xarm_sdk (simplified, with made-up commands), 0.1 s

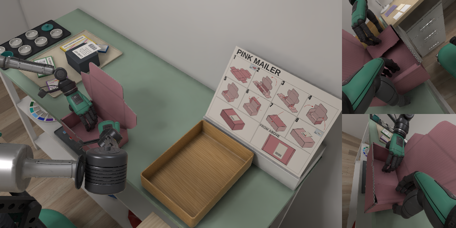R 432 -111 870, 10 15 -98, 55 82 18, 33, tips 11 22 123, 21 68 124, 4 71 124, -13 74 122, -27 72 109. L 449 72 816, 0 -1 -100, 7 100 -1, 75, tips 15 -3 125, 21 -93 125, 3 -94 124, -13 -86 121, -28 -88 109. Base. Camera -13 -837 1947, 49 44 -75, 67 -74 0
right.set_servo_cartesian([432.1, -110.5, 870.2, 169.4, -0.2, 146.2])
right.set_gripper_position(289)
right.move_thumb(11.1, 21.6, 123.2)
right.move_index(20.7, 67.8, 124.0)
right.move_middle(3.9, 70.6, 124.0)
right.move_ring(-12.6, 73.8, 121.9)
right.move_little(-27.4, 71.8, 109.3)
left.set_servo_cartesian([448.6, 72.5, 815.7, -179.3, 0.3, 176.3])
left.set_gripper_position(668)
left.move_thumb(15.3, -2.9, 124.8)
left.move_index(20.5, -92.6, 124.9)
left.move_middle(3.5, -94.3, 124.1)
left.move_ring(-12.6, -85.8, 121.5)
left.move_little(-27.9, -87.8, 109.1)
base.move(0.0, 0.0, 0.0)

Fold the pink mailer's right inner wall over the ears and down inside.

right.set_servo_cartesian([436.8, -109.3, 863.7, 171.3, -0.9, 156.7])
right.set_gripper_position(173)
right.move_thumb(15.9, 28.0, 123.2)
right.move_index(20.7, 70.5, 125.1)
right.move_middle(3.8, 71.8, 124.6)
right.move_ring(-12.6, 73.0, 121.9)
right.move_little(-27.5, 72.2, 109.3)
left.set_servo_cartesian([446.2, 77.1, 805.6, -181.0, -0.3, 175.9])
left.set_gripper_position(638)
left.move_thumb(15.3, -3.4, 124.9)
left.move_index(21.3, -89.5, 126.0)
left.move_middle(4.0, -90.6, 125.0)
left.move_ring(-12.6, -85.9, 121.5)
left.move_little(-27.9, -88.1, 109.6)
